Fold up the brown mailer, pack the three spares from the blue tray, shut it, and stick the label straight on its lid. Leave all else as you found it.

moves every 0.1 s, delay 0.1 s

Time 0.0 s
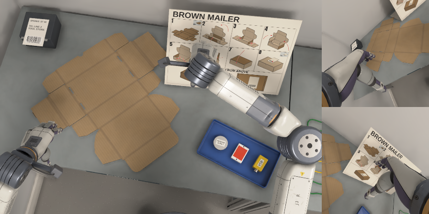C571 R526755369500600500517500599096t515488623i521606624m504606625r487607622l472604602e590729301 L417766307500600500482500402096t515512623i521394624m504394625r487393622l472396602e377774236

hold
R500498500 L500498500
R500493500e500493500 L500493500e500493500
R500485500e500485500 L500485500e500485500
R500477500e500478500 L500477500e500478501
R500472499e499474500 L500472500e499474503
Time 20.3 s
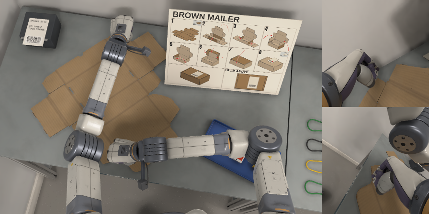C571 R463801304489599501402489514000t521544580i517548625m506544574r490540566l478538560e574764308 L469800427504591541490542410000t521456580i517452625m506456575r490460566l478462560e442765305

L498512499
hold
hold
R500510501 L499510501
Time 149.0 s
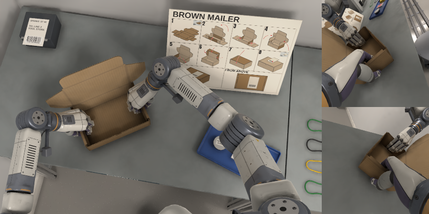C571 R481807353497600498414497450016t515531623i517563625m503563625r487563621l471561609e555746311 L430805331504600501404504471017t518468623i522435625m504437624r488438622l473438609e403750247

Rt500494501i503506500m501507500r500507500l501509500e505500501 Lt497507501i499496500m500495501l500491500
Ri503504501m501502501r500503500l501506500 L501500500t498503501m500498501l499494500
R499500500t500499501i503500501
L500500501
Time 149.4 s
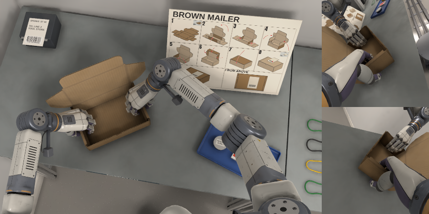C571 R481807353497600498413497451026t515527624i521568626m504567626r487567621l472569609e557746311 L430805331503600501405503470025t516473624i521433625m504433625r488432622l472431609e403750246

hold
hold
Ri500499500
R500500499 L500500498
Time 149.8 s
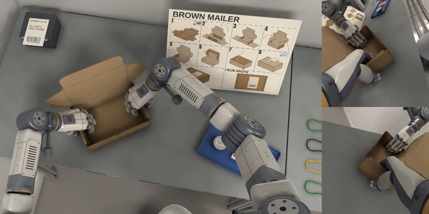C571 R481807353497600498413497450025t515527625i521567626m504567626r487567621l472569609e557746311 L430805331503600501405504470025t516473624i521433625m504433625r488432622l472431609e403750246

R500500498 L500499498
hold
hold
hold
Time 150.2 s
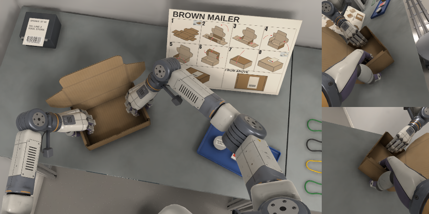C571 R481807352497600498413497450025t515527625i521567626m504567626r487567621l472569609e557746311 L430804330503600501405504470025t516473624i521433625m504433625r488432622l472431609e402750245

R500487501500501499500 L501488500500499501500
R499473502501502499500 L501475500500498502500
R498463503501502498500 L501466501499497502500
R498464502501503497500 L501466501499496502500
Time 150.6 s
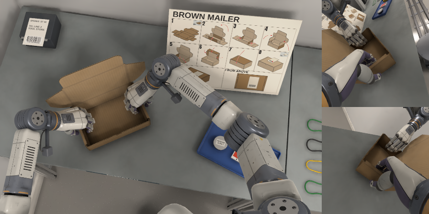C571 R481798353499600499412499452025t515527625i521567626m504567626r487567621l472569609e560744312 L430796330501600501406501467025t516473624i521433625m504433625r488432622l472431609e400748245

R497463504502506495500 L500466503498494505500
R497464505504508493500 L499467504497493507500
R497476503503506495500 L500478504497494505500
R499490501 L500491501
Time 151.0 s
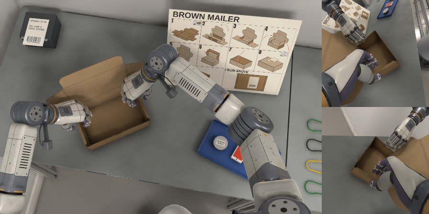C571 R480785354506600503409507460025t515527625i521567626m504567626r487567621l472569609e561741316 L430784331494600498409494460025t516473624i521433625m504433625r488432622l472431609e397745247

hold
hold
hold
hold
R500501501502500495500t500506500i500493500m500494500r500495500l500495500 L499500501498500505500t499495500i500505500m500505500r500506500l500505500
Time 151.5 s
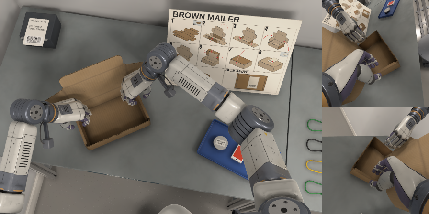C571 R480785354506600503409507460025t515527625i521567626m504567626r487567621l472569609e561740316 L430784331494600497409494459025t516473624i521433625m504433625r488432622l472431609e397745247

R500501501504500491500 L499501501496500509500
R499500502505500489500t500505500i500493500m500494500r500495500l500495500 L499501501495500512500t500495500i500505500m500505500r500506500l500505500
R500501502505500489500t500505500i500493500m500494500r500495500l500496500 L499502501495500511500t500496500i500505500m500505500r500506500l500504500
R501504501t500505500i500493500m500494500r500495500l500496500 L500504500497501507500t500496500i500505500m500505500r500506500l500504500
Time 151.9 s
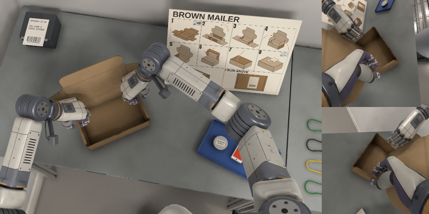C571 R481785355520598509410521461010t515533625i521558626m504559626r487561622l472563609e558738318 L429784331481598491411479460013t515467624i521439626m504439625r488440622l472437609e398743251

R500507500t500505500i500492499m500494499r500495500l500496500 L500507500t500496500i500506500m500505500r500506500l500504500
R500509500t500505500m500494499r500495500l500496500 L500509499t500496500i500506500m500505500r500506500l500504500
R500509500t500505500m500495500r500495500l500496500 L500508500t500496500i500506500m500505500r500505500l500504500
R500509500t500505500r500495500l500496500 L500508500t500496500i500505500m500505500l500504500
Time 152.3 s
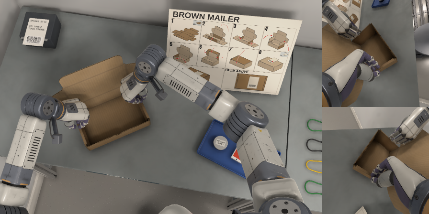C571 R481788355521597510411524461000t515539625i521550625m504551625r487554622l472558609e557738317 L429788331478597490411476461000t515462624i521447626m504447625r488448622l472443609e399743251

R500508500t501510497i499495498m500498499l500495500 L500508500t500496500l500504500
R501510500500500499500t501514495i499494498m500498498 L500509500t500496500l500504500
R502512501t501506498i500499500m499500500 L499511500t501491497i499504498m500503499
R502515502 L499513500t501494498i500500499m500501499
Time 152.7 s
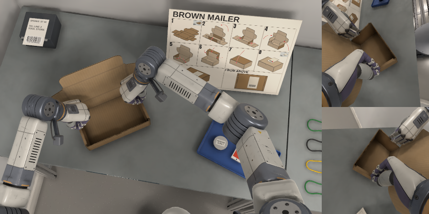C571 R480789355521597510411523461000t513539625i521547624m504549624r487551622l472553609e556739317 L429789331479597491411477460000t514461625i521453624m504451624r488449622l472447609e399744251

R503518502t502505498i501502501m500501501 L498516500
R503520502 L498518500i500499500
R504522503t502506498i501505501 L497519500
R505522503t502508497m500503501 L496519500t501494498i501497502m500498502
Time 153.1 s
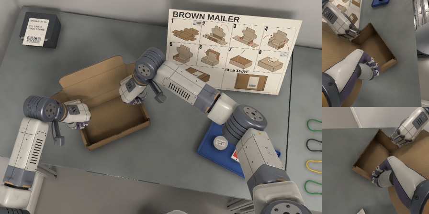C571 R479789354520597511411523461000t513536625i521543623m504547623r487551622l473553609e555739317 L430789331479597492411477460000t513462625i520455623m504453623r488450622l472447609e400744251

Rt502508498 Lr500499500
R506521504 Li501495502
Rt502513496i501503502m500502502 Lt502493498
Rt503519493i500498500m500501501r500496500l500497500
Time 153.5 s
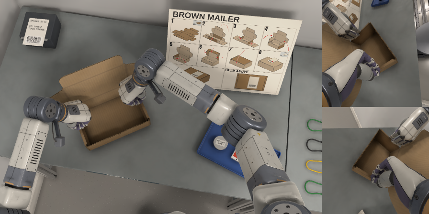C571 R479790354520597511411523461000t513537625i521543622m505546622r487551622l472553609e555739317 L430790331479597493411477460000t513463625i521456622m504454622r488450621l472447609e400744251

Rt503514496i500501502m500503502l500496500
R507520504t503511497i500503502 Lt501494498i501494503
hold
Rr501498499 L496514500i501493503
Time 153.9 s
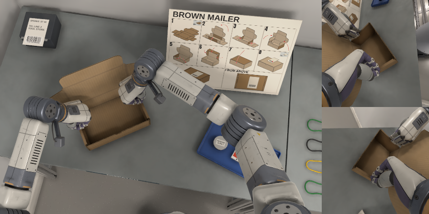C571 R479790354520597511411523461000t511536625i520540622m505546622r487549622l473549609e555739317 L430790331479597493411477460000t513464625i521456622m504454622r488450621l472447609e400744251

Rt504513497i500504502 L496508500
L497501500
L499495501i501494502
L501490503i501496501
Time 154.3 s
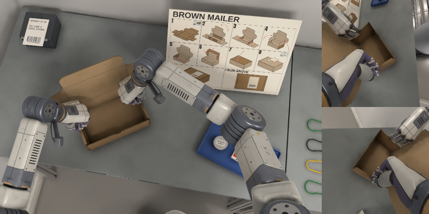C571 R479790354521597511411524461000t511535625i520540622m505545622r488548622l473549609e555739317 L429788330478597491411476461000t513461624i521450625m504451625r488449622l472447609e399744251

L503489505
L502492506
L501498505
Li500500501
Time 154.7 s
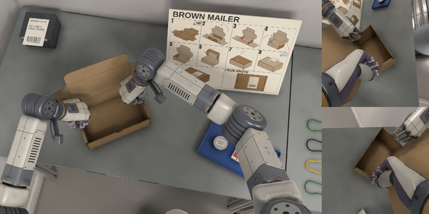C571 R480790354521597511411524461000t511535626i520539621m505545621r488547622l473549609e556739317 L430785331478597491411476461000t514460624i522449625m504450625r488449622l472447609e399743252

Li500501500
hold
Lt500497500
hold
L499503504
L498504506t501497499
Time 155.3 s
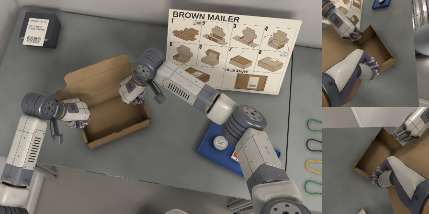C571 R480790354522597511411524461000t511535626i520539621m505545621r488547622l473549609e556739317 L430785331478597491411476461000t514459624i522449625m504450625r488449622l472447609e399743252

L498505507t501497499
L499504507i499502499
Lt501497499
hold
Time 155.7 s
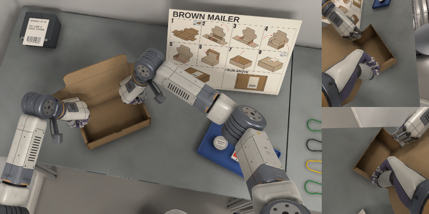C571 R480790354522597511411524461000t511535626i520539621m505545621r488547622l473549609e555739317 L430785332478597491411476461000t514459624i521450625m504450625r488449622l472447609e399743253

hold
L499505504
L499509504
L499511504
L500511504
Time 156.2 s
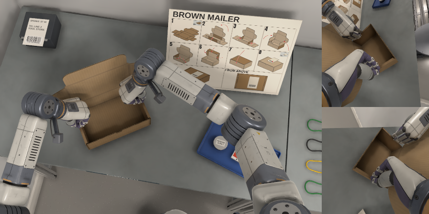C571 R479790354521597511411524461000t511535626i520540622m505545622r488547622l473549609e555739317 L429787332478597491411476461000t514459624i521450624m504450625r488449622l472447609e399743253

L501510504
L501511504t501496499
L500511503
L499513503
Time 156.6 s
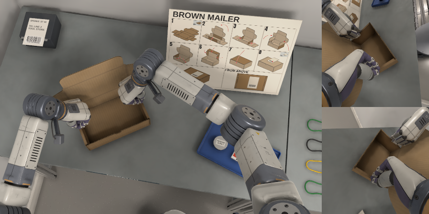C571 R479790354521597511411524461000t511536625i520540622m505546622r488548622l473549609e555739317 L430789332478597491411477461000t513460624i521453623m504452624r488449622l472447609e400744253

L498516503
L498518503t501495499i500498501
L497521502i501496502
L497523502t501494498
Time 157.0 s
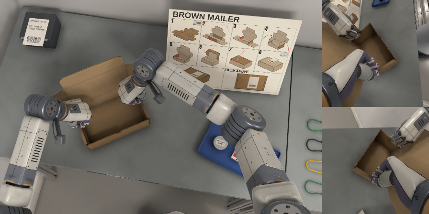C571 R479790354521597511411523461000t511536625i520541622m505546622r488549622l473549609e555739317 L430790332479597492411477460000t513463625i521456622m504455623r488449622l472447609e401744253

L496522502t502490497i501498502m500497502r500504500l500503500
Ll500504500
Lt503488497
hold
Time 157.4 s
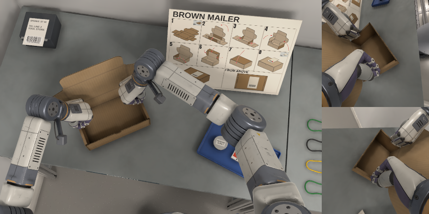C571 R479790354521597511411523461000t511536625i520541622m505547622r488549622l473549609e555739317 L431790333478597492411477460000t512465625i520460621m505456622r488453622l472451609e401744253

hold
R507505504 L493507500t503487497i500496503
R508491503 L492493498498499500500
R510477502498502502500t504510498i501505502r500500498l500503500 L492479496499497499500i500496502r500498500l500499500
R513465501498505507500t504509497i500501500 L493469493502494498500t503493498i500497501m500498501r500496500l500496500
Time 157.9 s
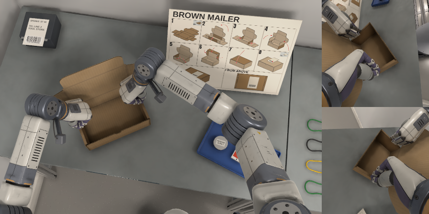C571 R481786355521597509411523461000t512539625i521547624m504549624r488548621l473550609e558739317 L429787332479597490412476459000t513461625i521454624m504452624r488453621l473451609e399744251

R524464498495511515500t503509497r500502500l500503500 L489470485506486495500
R532471499493515520500t503510497i500498499e552509487 L483481479510477492500t503492498i500499500m499500500
R526485501494512515500t503513496i500496499m500498500 L478489477512471490500t503491497i500501499m500501499
R510495502t503514495i500496498r500499500 L477491479512470489500m500501500e482501438
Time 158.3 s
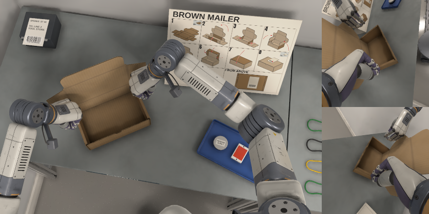C571 R490775354502600502403503474000t513541625i521548625m504550624r488550621l473553609e575741314 L424778327488599496422488439000t513461625i521453624m504451625r488449621l473447609e392744236

R500501501499501501500t503510497i500498499m500499500 L476491479512471489500t503493498i500499500m501500500e486498438
Rt503504499i500501500m499500500r500501500 L476491478512471489500t502496499i500496501e492498438
Rt502504499r500501500 L478491477512470489500i501496501
L482491478512472490500t502496499
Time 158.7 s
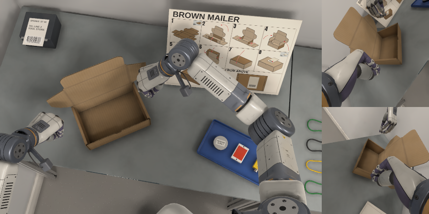C571 R490774355500600500403500476000t513541625i521550625m504550625r488550621l473553609e575741314 L415774318503599513457513411000t513461625i521453624m505451625r488449622l473447609e388743212

Rm501499500 L488494486508482494500
L495499495503493498500
hold
hold
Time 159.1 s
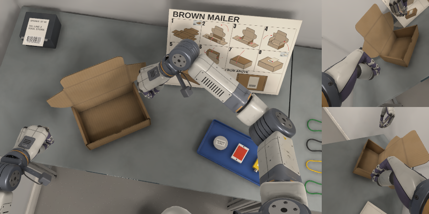C571 R491774355500600500403500476000t513541625i521550625m504550625r488550621l473553609e575741314 L412772314506598521473522406000t513461625i521453624m505451625r488449622l473447609e389743202

hold
hold
L501500499i501496501
L501500498
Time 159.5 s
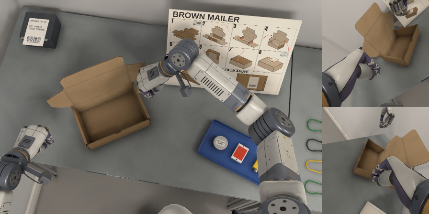C571 R491774355500600500403500476000t513541625i521550625m504550625r488550621l473553609e575741314 L412772314506598520473521406000t513461625i521453624m505451625r488449622l473447609e389743202

L501500497
L501499497
hold
hold
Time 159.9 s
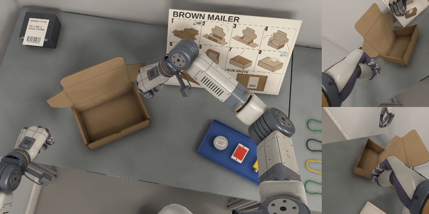C571 R491774355500600500403500476000t513541625i521550625m504550625r488550621l473553609e575741314 L412771313506598520473521406000t513461625i522453624m505451625r488449622l473447609e389743201

hold
hold
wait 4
Lt501503499i500491502m499493500r500496500l501500499
Lt501507499m500493500
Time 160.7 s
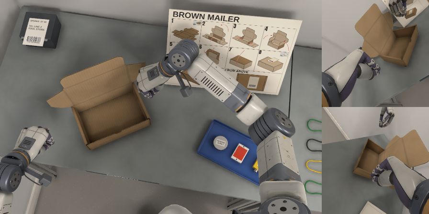C571 R491774355500600500403500476000t513541625i521550625m504550625r488550621l473553609e575741314 L412771313506598520473521406000t513461625i522452625m505449624r488448621l473447609e389743201

Li499492502m500493500l501500498
Lt501505500i499492502m500491501l501500499
Lm500490502
Lt501500501i500493502m500490502
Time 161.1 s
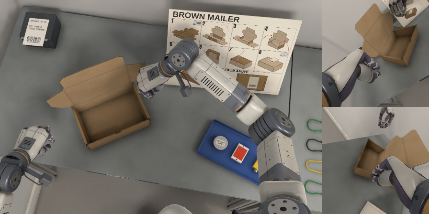C571 R491774355500600500403500476000t513541625i521550625m504550625r488550621l473553609e575741314 L412771313506598520473521406012t514468624i520445627m504437625r488445622l474447607e389743201

Li500493501m500489501
Li500493501m500490501
Li500493501m500489501
Li500493500m500489500
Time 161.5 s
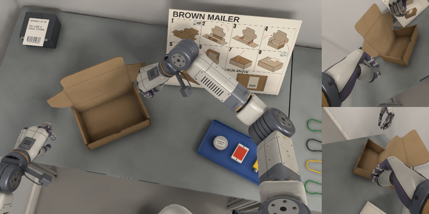C571 R491774355500600500403500476000t513541625i521550625m504550625r488550621l473553609e575741314 L412771313506598520473521406024t515468625i520436628m504422627r488445622l475447607e389743201

Rt502504498 Li500493500m500489499
Li500493500m500489499
Li500492500m500489499
Li500492500m500491499
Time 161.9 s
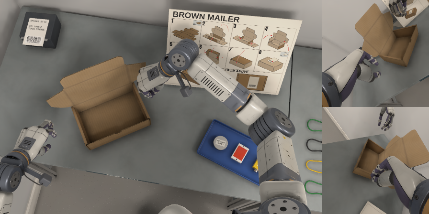C571 R491774355500600500403500476000t513541624i521550625m504550625r488550621l473553609e575741314 L412772313506598520473521406034t515468625i520428628m504410626r488445622l475447607e389743201

Li500492499
L499500500i500491499
Li500490499
Li500488499
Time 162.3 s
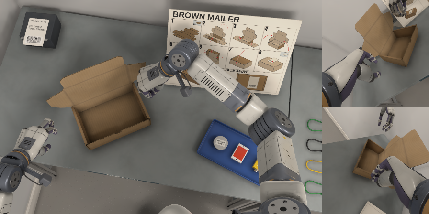C571 R491774355500600500403500476000t513541624i521550625m504550625r488550621l473553609e575741314 L412772313506598520473521406042t515468625i520417627m504405625r488445622l475447607e388742201

Li501488499
Li501491499
Li500496499
Rt501503500i500502501m499500500
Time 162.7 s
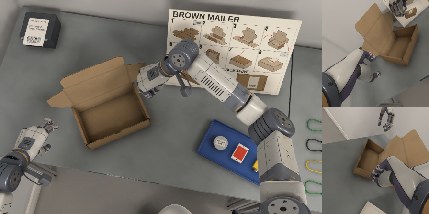C571 R491774355500600500403500476000t513541624i521550625m504550625r488550621l473553609e575741314 L412771313506598520473521406048t515468625i521405626m504405625r488445622l475447607e388742201

Rt501491502i501516504m499508502r501497497l500499500
Rt500473503i503530504m500525504r502487483l505491493
Rt501461501i502542500m501543502r503484462l509482476
Rt501461498i501538496m503540499r501494454l507486460
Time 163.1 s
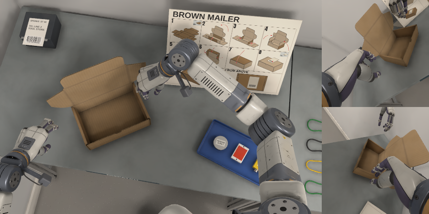C571 R491774355500600500403500476046t514517627i524579630m504576629r490536601l479542599e575741314 L412772313506598520473521406048t515468625i521405626m504405625r488445622l475447607e388742201

Rt501472496r500504467l500498463
Ri500513497m501515497r499506485l499503479
Rt500493498m500509498r500502496
Rl500500498
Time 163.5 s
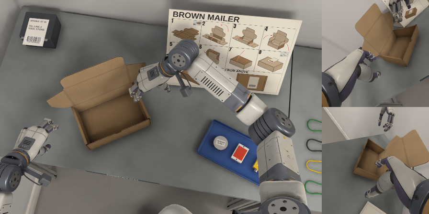C571 R491774355500600500403500476096t515489623i524604625m506604626r490540567l479538563e575741314 L412771313506598520473521406048t515468625i521405626m504405625r488445622l475447607e388742201

Rr500501499l500500498
hold
hold
Rl500501499
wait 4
R518502490500499500500t500510502i500495501m500494500 Lt500506500i500505500m500506500r500487500l498485502
R536503479500498500500t500516502i500488501m500488500 Li500511500m500512500l498483502
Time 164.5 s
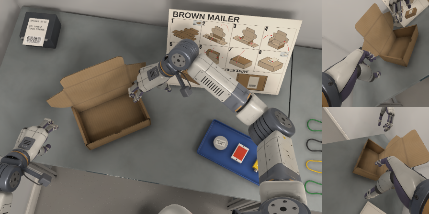C571 R492775354500600500403500476096t515490624i524602626m506605625r490541566l479539560e577741313 L412772313506598520473521406048t515469625i521406626m504406625r488442622l474444608e389742201

R549505473500498500500t500515501i500490500m500488500 Li500511500m500512500
R549503473500498500500t500510500m500488500 Li500510500m500512500
R548504473499498500500t500508499i500494499m500488500 Li500511500m500512500
R547504473499497500500t500504500i500492500m500495500 Li500511500m500512500
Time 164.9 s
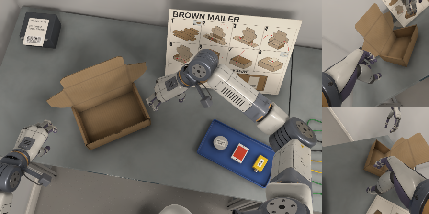C571 R509776344500600501404500473070t515506625i523591626m506591625r490541566l479539560e597742303 L412771313506598520473521406039t515473625i521419626m504420626r488432622l473430609e389742201

R546505473t500503500i500496500m500495500 Li500512500m500507500
R547504473500497500500i500497500 Li500507500m500505500
R548504473t500505500i500499500r500500499l500500499 Lt500498499i500502499m500501499
R548505473500497500500t500501500i500498500r500499500 Lt500500499i500502500m500503500
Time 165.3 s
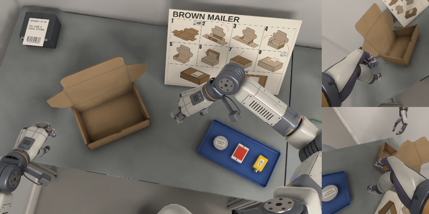C571 R528778333499600501405500470059t515510625i523585626m506584625r490541566l479539560e615737292 L412772313506598520473521406028t515473625i521431626m504430625r488432622l473430609e388742201

R547507473t500506499i500497499m500496499r500500499 Lt500501500
R544512475499498499500t500498500i500499500m501500500r500500501
R533525481499498499500m500501500
R521536488
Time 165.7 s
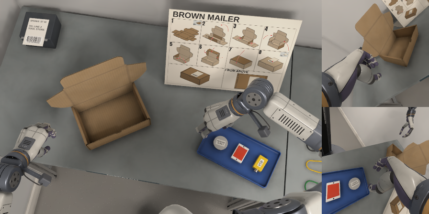C571 R546781323500600500406500467055t515513624i523583625m506582625r490540566l478539559e629727280 L412771313506598520473521406026t515474625i521433626m504433625r488432622l473430609e389742201

R509529495
hold
R500501501
hold
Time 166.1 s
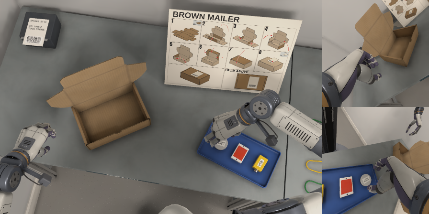C571 R549790321500600500406500466058t515510625i523583626m506584625r490540566l478539559e630728278 L412772313506598520473521406026t515474625i521433626m504433625r488432622l473430609e388742201

hold
hold
hold
R499499501
hold
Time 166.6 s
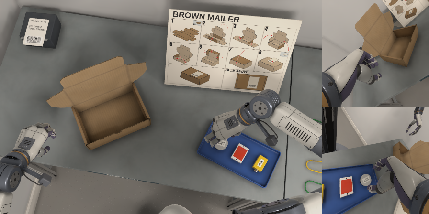C571 R550790321500600500406500466058t515510625i523583626m506584625r490540566l478539559e630728278 L412772313506598520473521406026t515474625i521433626m504433625r488432622l473430609e388742201

hold
hold
R501517500
R501533500
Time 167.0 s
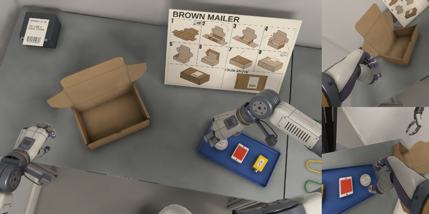C571 R549794321500600500406500466058t515510625i523583626m506584625r490540566l478539559e629729278 L412771313506598520473521406026t515474625i521433626m504433625r488432622l473430609e388742201

R501536500
R501527500
R501518500
R500514499
